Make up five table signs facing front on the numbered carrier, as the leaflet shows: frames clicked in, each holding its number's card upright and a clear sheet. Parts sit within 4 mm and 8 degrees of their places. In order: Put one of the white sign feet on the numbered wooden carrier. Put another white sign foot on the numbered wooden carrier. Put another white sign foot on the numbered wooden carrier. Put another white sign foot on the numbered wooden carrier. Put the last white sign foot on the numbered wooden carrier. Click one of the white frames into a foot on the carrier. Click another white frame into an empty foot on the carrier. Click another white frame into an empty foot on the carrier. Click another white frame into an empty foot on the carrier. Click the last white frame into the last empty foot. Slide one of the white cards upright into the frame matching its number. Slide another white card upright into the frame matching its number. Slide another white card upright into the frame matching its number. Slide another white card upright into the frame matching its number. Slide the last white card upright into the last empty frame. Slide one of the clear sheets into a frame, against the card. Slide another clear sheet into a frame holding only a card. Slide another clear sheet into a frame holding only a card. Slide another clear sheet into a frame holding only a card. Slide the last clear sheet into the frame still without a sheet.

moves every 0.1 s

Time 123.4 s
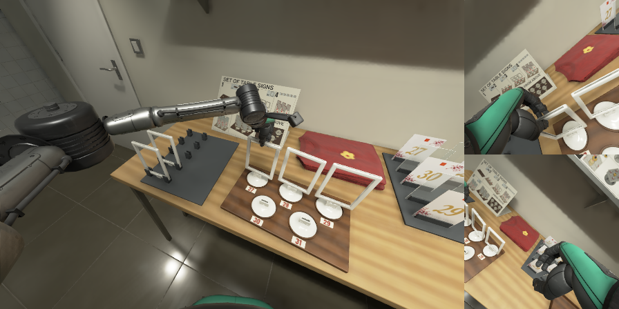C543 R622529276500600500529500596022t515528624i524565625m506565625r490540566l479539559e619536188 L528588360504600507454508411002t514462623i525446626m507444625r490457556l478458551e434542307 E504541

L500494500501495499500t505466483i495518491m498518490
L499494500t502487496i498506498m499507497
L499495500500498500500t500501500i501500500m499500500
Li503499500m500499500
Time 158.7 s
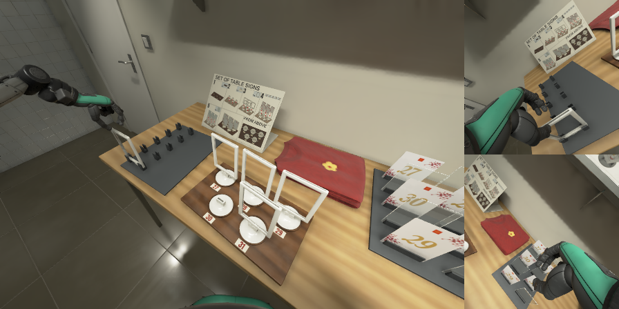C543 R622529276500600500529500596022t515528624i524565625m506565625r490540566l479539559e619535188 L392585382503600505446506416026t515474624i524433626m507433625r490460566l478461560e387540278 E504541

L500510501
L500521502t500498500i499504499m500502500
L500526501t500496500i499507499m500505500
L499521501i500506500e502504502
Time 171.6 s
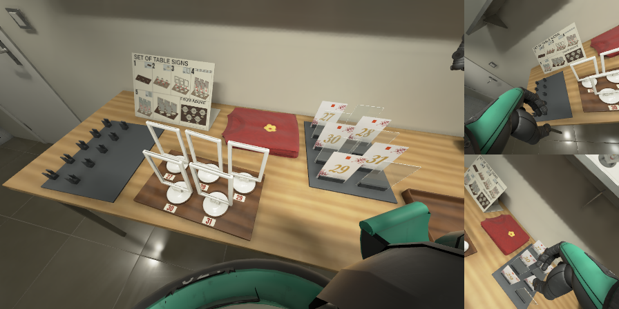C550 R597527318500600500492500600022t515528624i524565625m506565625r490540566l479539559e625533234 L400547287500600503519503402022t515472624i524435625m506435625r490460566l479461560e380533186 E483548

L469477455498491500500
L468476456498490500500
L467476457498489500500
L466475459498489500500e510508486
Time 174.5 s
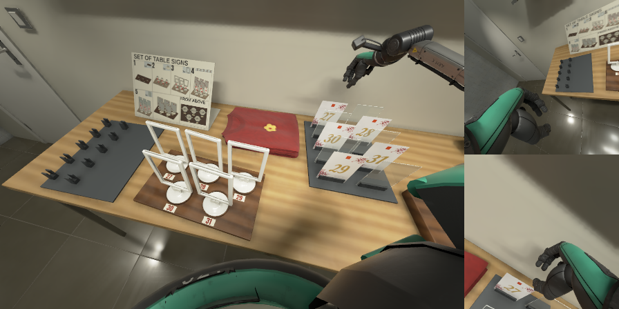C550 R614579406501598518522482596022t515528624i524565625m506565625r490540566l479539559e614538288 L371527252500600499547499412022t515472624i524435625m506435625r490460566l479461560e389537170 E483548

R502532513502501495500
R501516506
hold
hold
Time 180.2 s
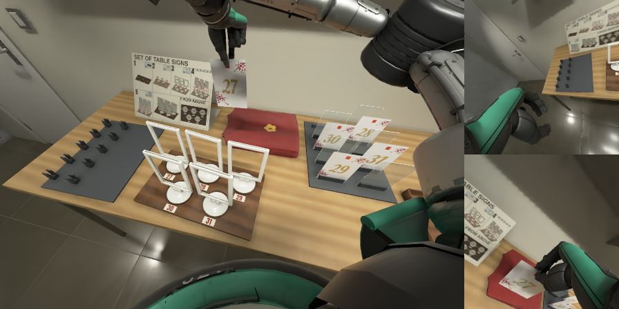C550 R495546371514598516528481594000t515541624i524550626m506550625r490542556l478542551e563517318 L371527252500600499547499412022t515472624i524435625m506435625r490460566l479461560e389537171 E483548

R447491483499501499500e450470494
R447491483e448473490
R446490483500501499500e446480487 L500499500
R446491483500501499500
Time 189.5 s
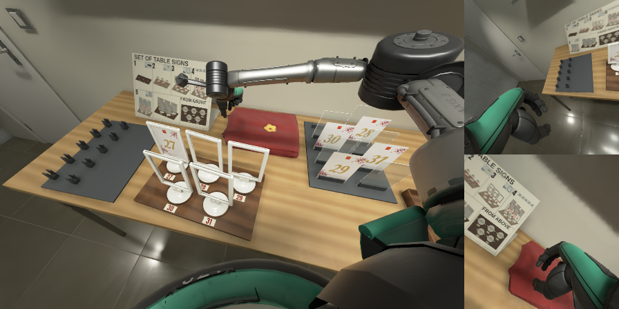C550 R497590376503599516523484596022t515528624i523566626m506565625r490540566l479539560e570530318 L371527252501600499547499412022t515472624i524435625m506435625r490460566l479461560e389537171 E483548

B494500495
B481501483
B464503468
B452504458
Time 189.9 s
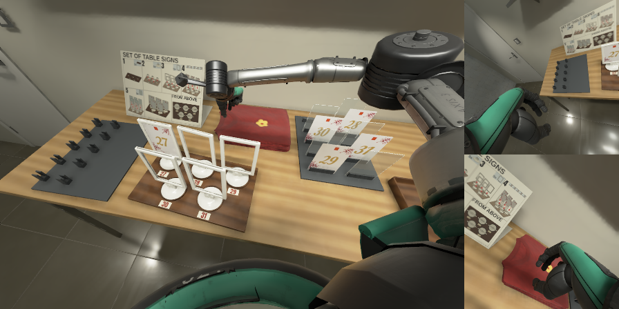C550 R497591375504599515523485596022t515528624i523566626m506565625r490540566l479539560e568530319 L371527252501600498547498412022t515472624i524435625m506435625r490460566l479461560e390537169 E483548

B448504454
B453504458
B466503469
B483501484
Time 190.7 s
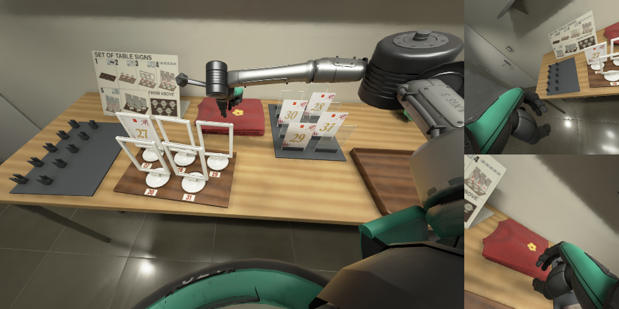C550 R497591376503599515523484596022t515528624i523566626m506565625r490540566l479539560e570530317 L371527252501600498547498412022t515472624i524435625m506435625r490460566l479461560e389537170 E483548

hold
hold
hold
hold
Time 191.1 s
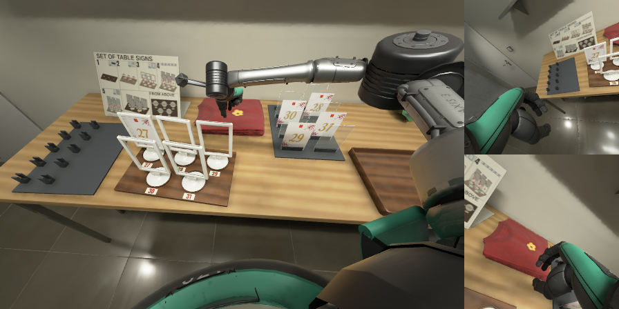C550 R497590376503599516523484596022t515528624i523566626m506565625r490540566l479539560e570530319 L371527252501600499547499412022t515472624i524435625m506435625r490460566l479461560e389537171 E483548

hold
hold
R512499503501499501500
R524500510
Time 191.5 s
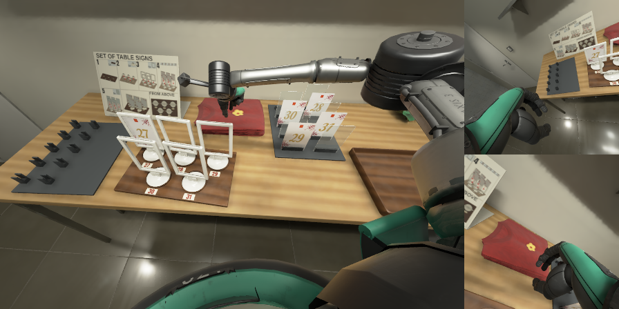C550 R499590377503599517523483596022t515528624i523566626m506565625r490540566l479539560e571530318 L371527252501600499547499412022t515472624i524435625m506435625r490460566l479461560e389537171 E483548

R538501517501498502500
R544502521501497503500
R549502522501497503500
R549502522501497503500
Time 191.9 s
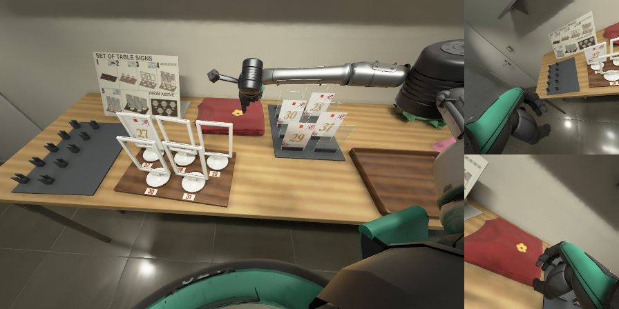C550 R516591385499598518520483597022t515528624i523566626m506565625r490540566l479539560e585531313 L371527252501600499547499412022t515472624i524435625m506435625r490460566l479461560e389537171 E483548

R549501522501497503500
R549501522501497503500
R549501522502497503500
R550502522502497503500
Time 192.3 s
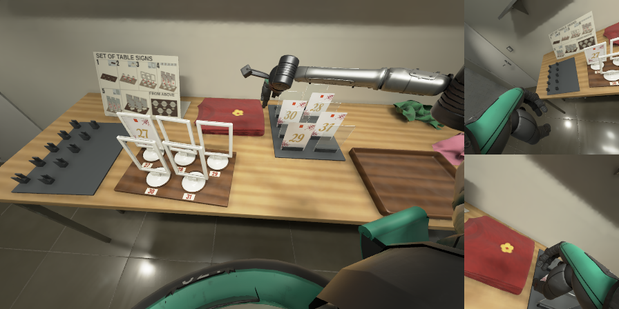C550 R536591394494598519516482597022t515528624i523566626m506565625r490540566l479539560e597532306 L371527252501600499547499412022t515472624i524435625m506435625r490460566l479461560e389537171 E483548

R549502522501497503500
R549501522501497503500
R549501522502497503500
R549501522502497503500e511499489
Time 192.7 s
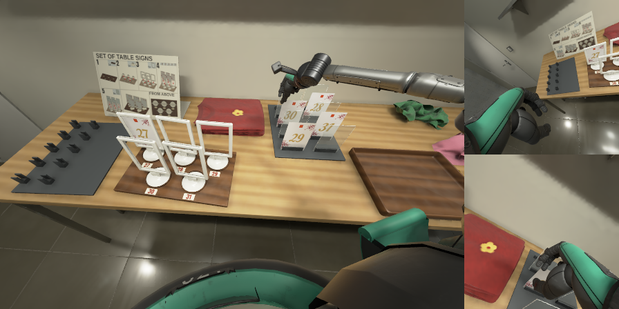C550 R555592403489597520513481597022t515528624i523566626m506565625r490540566l479539560e604534300 L371527252501600499547499412022t515472624i524435625m506435625r490460566l479461560e389537171 E483548

R546501521502497503500
R541500519502497503500
R531501514501498502500
R520500509
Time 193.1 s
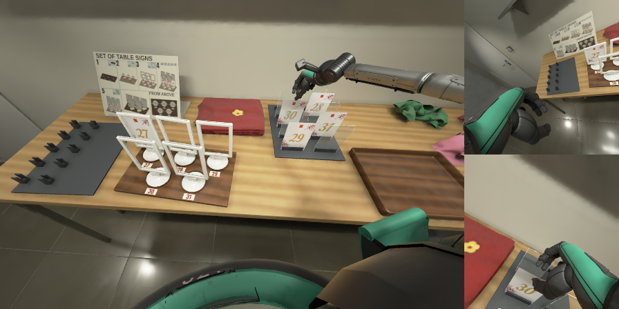C550 R570593410485597521510480598022t515528624i523566626m506565625r490540566l479539560e606534298 L371527252500600499547499412022t515472624i524435625m506435625r490460566l479461560e389537171 E483548

R509500504
hold
hold
hold
hold
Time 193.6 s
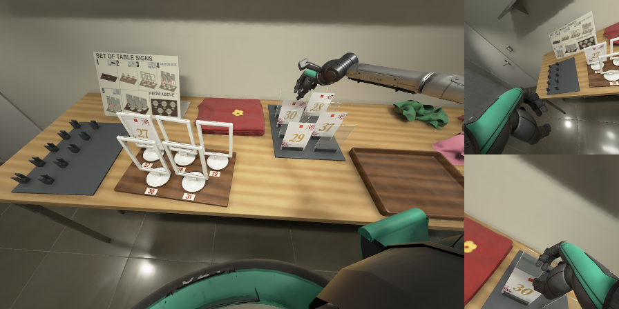C550 R572593411485597521510480598022t515528624i523566626m506565625r490540566l479539560e606534298 L371527252501600499547499412022t515472624i524435625m506435625r490460566l479461560e389537171 E483548

R499509502
R499519503t500502500i500496500m500498500
R499524502t500504500i500494500m500496500
R499520501500500501500i500494499m500496500
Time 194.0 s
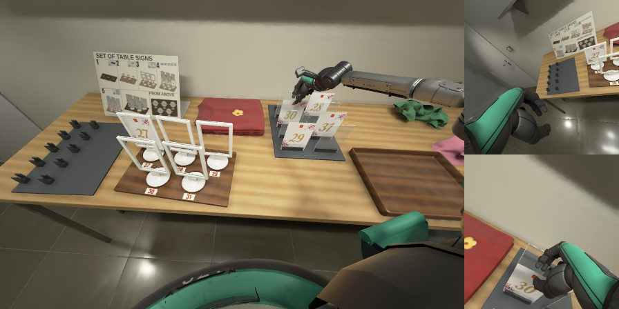C550 R571600411485597521510480598016t515531624i524561626m506562625r490540566l479539560e604535300 L371527252500600499547499412022t515472624i524435625m506435625r490460566l479461560e389537171 E483548

R499512500t500504500i500494499m500496500
R500505500t500503500i500495500m500496500
Rt500503500m500496500
Rt500504500i500496500m500495500
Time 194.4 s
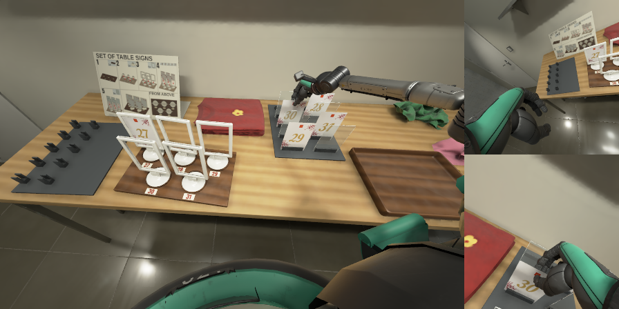C550 R571602412484596521510480598007t515535624i524556625m506558625r490540566l479539560e604537300 L371527252500600499547499412022t515472624i524435625m506435625r490460566l479461560e389537171 E483548

Ri500495500m500495500
Rt500504500i500495500m500495500
Rt500504500i500497500m500495500
Rt500504500m500497500
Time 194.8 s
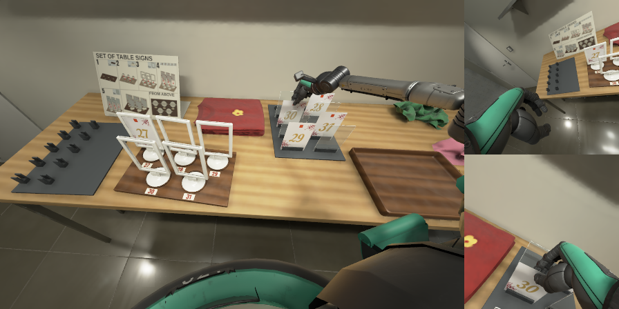C550 R571602412484596521510480598000t515538625i524552626m506552626r490540566l479539560e604537300 L371527252500600499547499412022t515472624i524435625m506435625r490460566l479461560e389537171 E483548

Rt500508497i499494498m500497498
Rt503525488i496486494m499489493r500500497l500500498
Rt506539476i493479488m498482487
Rt507541473i493477487m498480486r500500497l501500497
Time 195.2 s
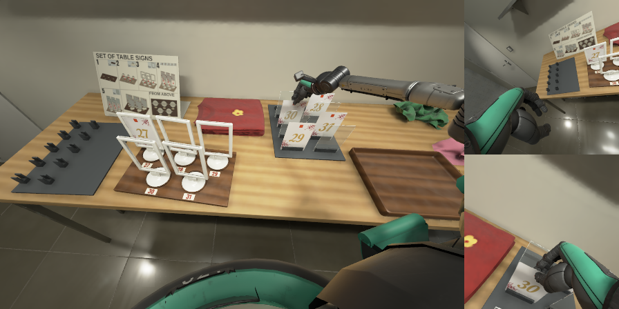C550 R571602411484596521510480598000t515541623i524550625m506551624r490540564l479539558e604537300 L371527252500600499547499412022t515472624i524435625m506435625r490460566l479461560e389537171 E483548

Rt506541474i492476487m497480487r500500497
Rr500500497l501501497
Rr500500497
R500497500t507540474r500500497l500500498
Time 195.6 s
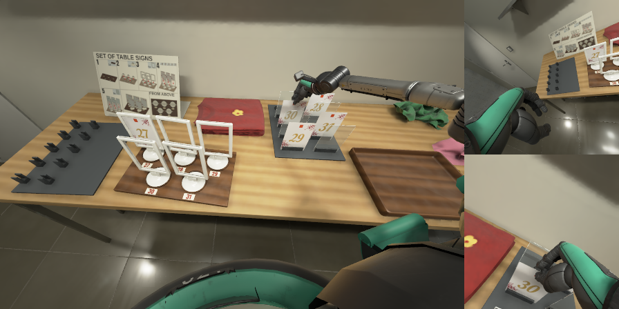C550 R571602412484596521510480598000t515541623i524550626m507551624r490540560l479540554e604537300 L371527252500600499547499412022t515472624i524435625m506435625r490460566l479461560e389537171 E483548

R500488500r500501497l500500498
R499475500
R496463497
R490455494r500501499l500501499
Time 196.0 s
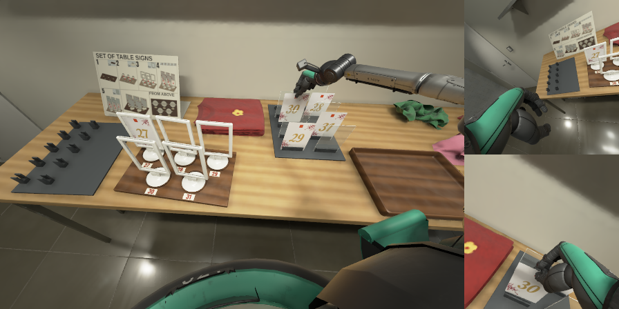C550 R570591411484596521510480598000t515542623i524550625m507551624r490541558l479540553e605534299 L371527252500600499547499412022t515472624i524435625m506435625r490460566l479461560e389537171 E483548

R480453489500500499500
R471453486e503485497
R465455483499501499500r499501499l500501499e501485499
R463457482499501499500e497486501
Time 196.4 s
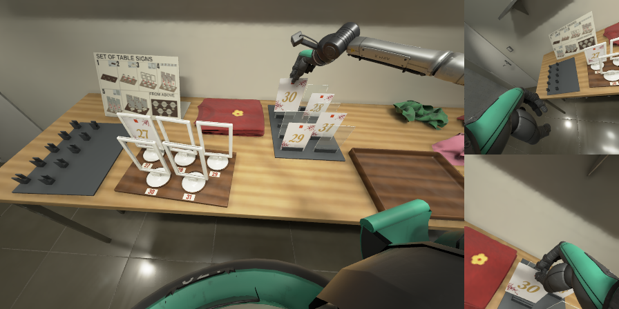C550 R559573405485597521511480597000t515542623i524550625m507551624r490542557l478541552e607529297 L371527252500600499547499412022t515472624i524435625m506435625r490460566l479461560e389537171 E483548

R460461480e496489503
R458463479500501499500e493487505
R454470477500501499500
R451480475
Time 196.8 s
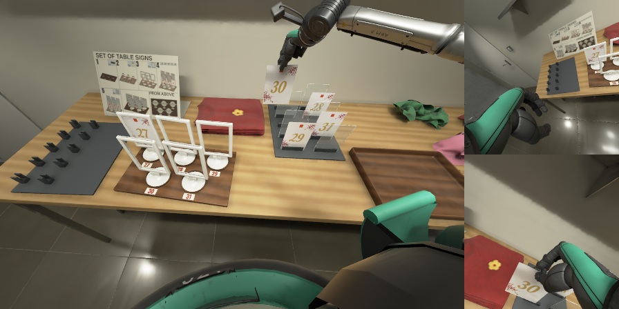C550 R542559396487597522512480597000t515542623i524550625m507551624r490542556l478542551e604524299 L371527252500600499547499412022t515472624i524435625m506435625r490460566l479461560e389537171 E483548

R448485474499501499500
R447487474499501498500
R447487474500501498500
R447487474500501499500
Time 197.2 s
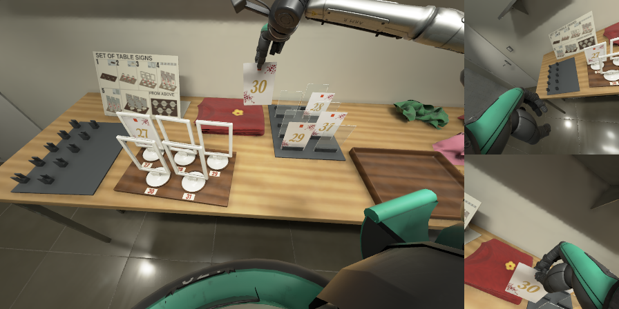C550 R521554386489597522513479597000t515542623i524550625m507551624r490542556l478542551e597520304 L371527252500600499547499412022t515472624i524435625m506435625r490460566l479461560e389537171 E483548

R448487474500501499500
R448487474499501499500e465482516
R448487474499501499500
R447487474500501499500
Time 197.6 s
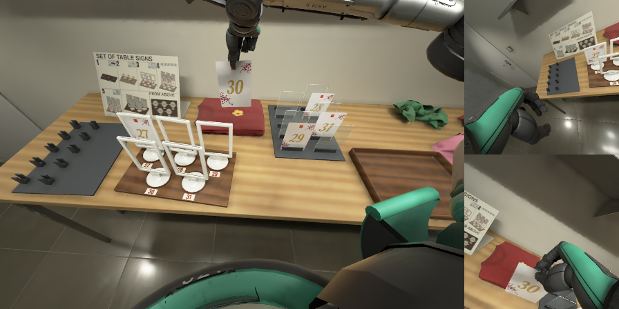C550 R500549376491597522514480597000t515542623i524550625m507551624r490542556l478542551e584514311 L371527252500600499547499412022t515472624i524435625m506435625r490460566l479461560e389537171 E483548

R448489473500501498500
R448488473
R448489473499501499500
R447489474499502499500
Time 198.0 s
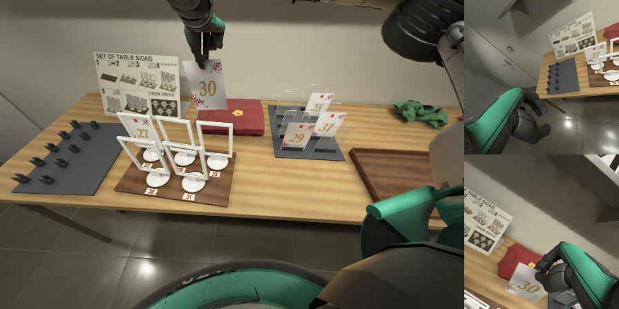C550 R479545365493597522516480597000t515542623i524550625m507551624r490542556l478542551e565509315 L371527252500600499547499412022t515472624i524435625m506435625r490460566l479461560e389537171 E483548

R447490474
R447491473500501499500
R447492473501501499500
R447493473501501499500
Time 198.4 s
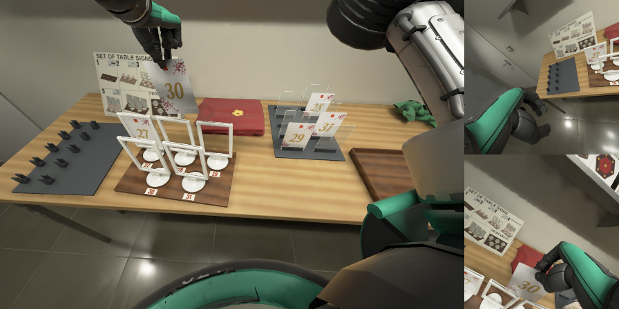C550 R457541354496597522518479596000t515542623i524550625m507551624r490542556l478542551e544505314 L371527252500600499547499412022t515472624i524435625m506435625r490460566l479461560e389537171 E483548

R447494473500502498500
R448495473500502498500
R448495473500502498500
R451496475i492475486r500501499
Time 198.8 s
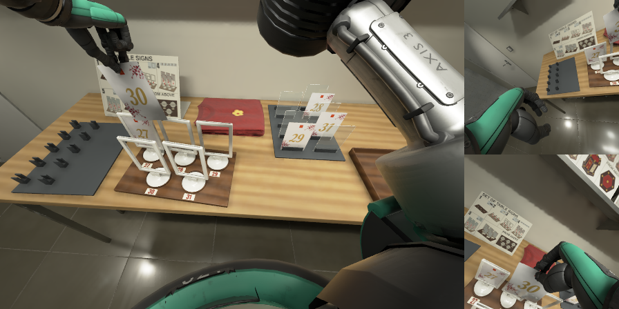C550 R436539344499598522520479596000t515542623i524550625m507551624r490542556l478542551e520504306 L371527252500600499547499412022t515472624i524435625m506435625r490460566l479461560e389537171 E483548

R461499480
R474503487
R488503494
hold
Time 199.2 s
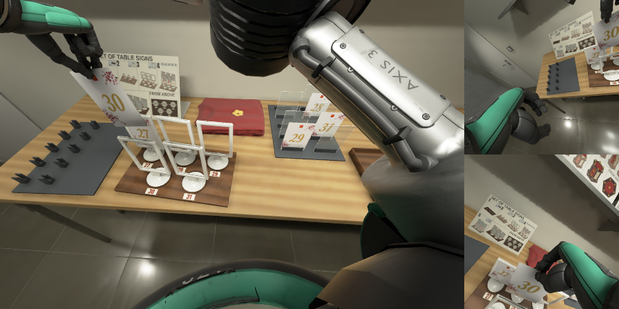C550 R427540339499598522520478596000t515542623i523550626m507551624r490543556l478542551e508506298 L371527252501600499547499412022t515472624i524435625m506435625r490460566l479461560e389537171 E483548

hold
hold
hold
R500500500
hold
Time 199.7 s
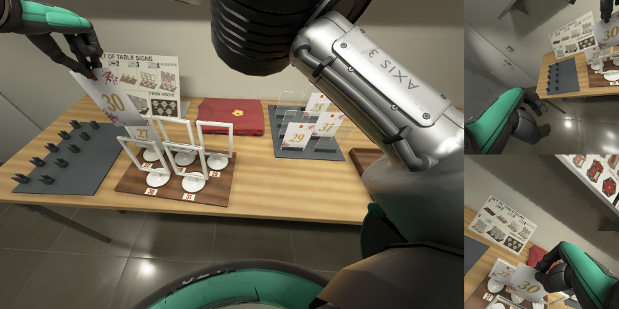C550 R427540339499597522520478596000t515542623i523550626m507551624r490543556l478542551e508506298 L371527252501600499547499412022t515472624i524435625m506435625r490460566l479461560e389537171 E483548

hold
hold
R503505497500501503500
R504511493500501505500
R505514493
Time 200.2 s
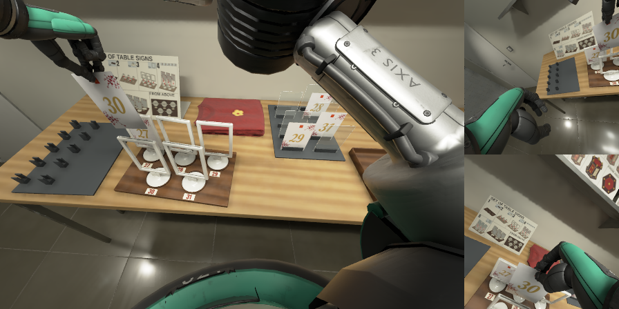C550 R428542338496597523521479595000t515542623i523550626m507551624r490543556l478542551e510506300 L371527252501600499547499412022t515472624i524435625m506435625r490460566l479461560e389537171 E483548

R504513495
R503511498
R501509500
R500505501
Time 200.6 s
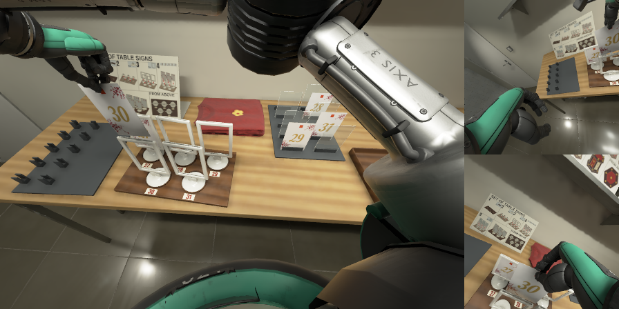C550 R429547337495597523521479595000t515542623i523550626m507551624r490543556l478542551e512507302 L371527252501600499547499412022t515472624i524435625m506435625r490460566l479461560e389537171 E483548

hold
hold
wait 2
R500501500
R500503501
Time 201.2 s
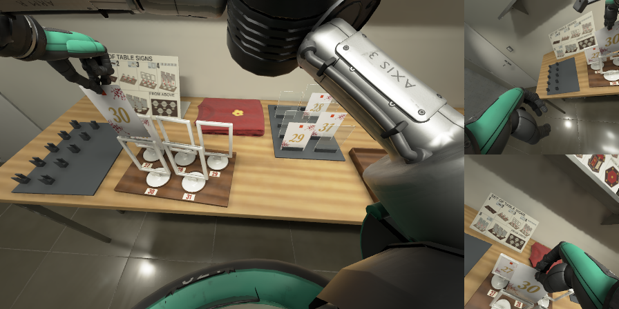C550 R429547337495597522521479595000t515542623i523550626m507551624r490543556l478542551e512508302 L371527252500600499547499412022t515472624i524435625m506435625r490460566l479461560e389537171 E483548

R500504501
R501504501
R501504501
R501505501
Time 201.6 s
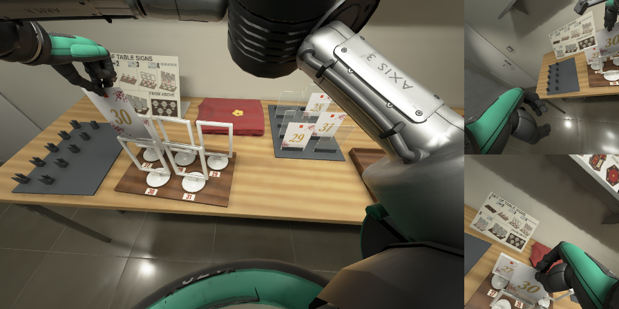C550 R429549337495597522521479595000t515542623i523550626m507551624r490543556l478542551e512508302 L371527252501600499547499412022t515472624i524435625m506435625r490460566l479461560e389537171 E483548

R499504501
R498504500
R496504500
R496504500
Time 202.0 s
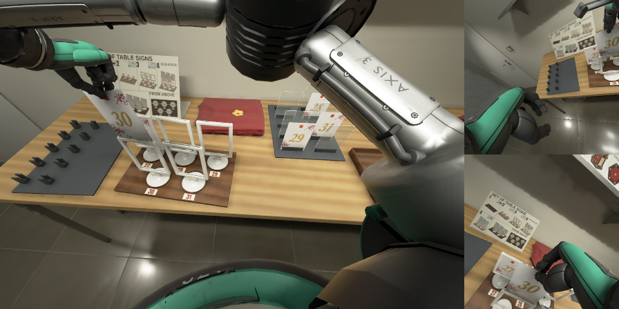C550 R428551337495597522521479595000t515542623i523550626m507551624r490543556l478542551e511509302 L371527252500600499547499412022t515472624i524435625m506435625r490460566l479461560e389537171 E483548

R498505500
R500506499
R501506500
R501504500t508540475
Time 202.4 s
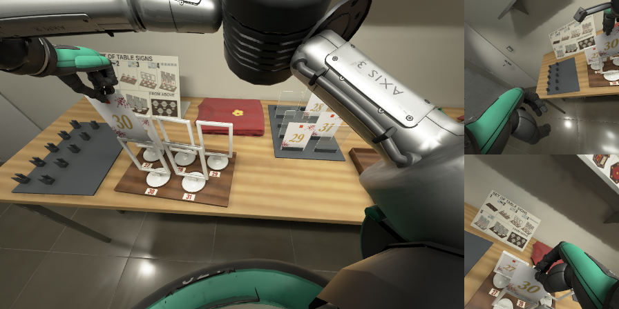C550 R427553337495597522521479595000t515542623i523550626m507551624r490543556l478542551e510510302 L371527252501600499547499412022t515472624i524435625m506435625r490460566l479461560e389537171 E483548

hold
hold
hold
R505505499501501504500e509507509
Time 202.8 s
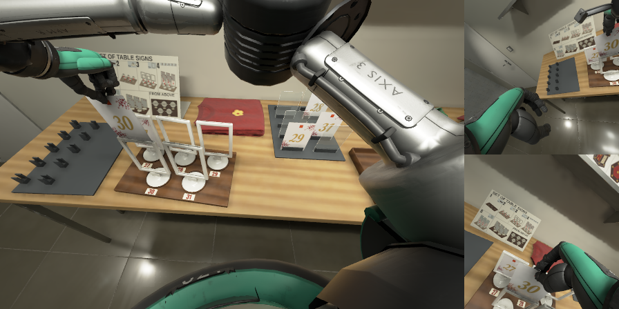C550 R428554337495597523521479595000t515541623i523550626m507551624r490543556l478542551e511511302 L371527252501600499547499412022t515472624i524435625m506435625r490460566l479461560e389537171 E483548

R510511498501501507500e517514517
R513515498501500509500e521513519
R512516499502500508500e519510515
R508522499
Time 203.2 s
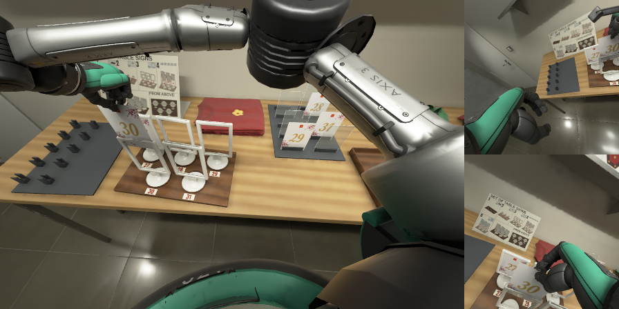C550 R432560336484595525524479595000t515541623i523550625m507551624r490543556l478542551e518515309 L371527252500600499547499412022t515472624i524435625m506435625r490460566l479461560e389537171 E483548

R503529499e504520507
R500533500499501500500e499526506
R499533500e500526504
R500529501498500501500e501524504
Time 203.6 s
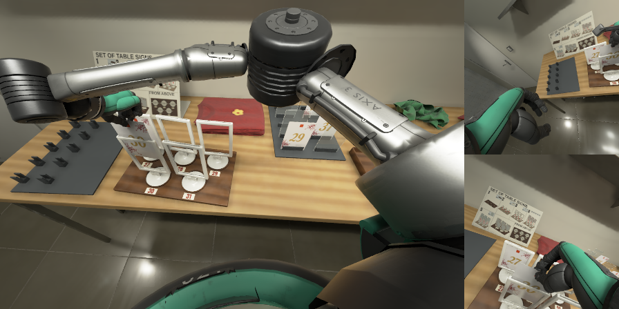C550 R432572336484596524525480595000t515541623i523550625m507551624r490543556l478542551e519524311 L371527252501600499547499412022t515472624i524435625m506435625r490460566l479461560e389537171 E483548

R501526501496500501500e501523503
R502524502e503521503
R500518501
R500512500
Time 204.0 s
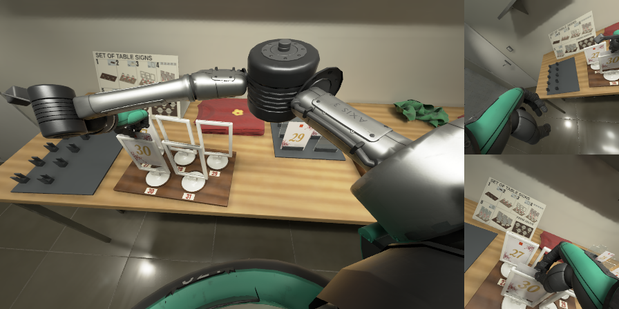C550 R432581337483596521525484595000t515541623i523550625m507551624r490543556l478542551e519531312 L371527252500600499547499412022t515472624i524435625m506435625r490460566l479461560e389537171 E483548

R499503500
hold
R501500500
hold
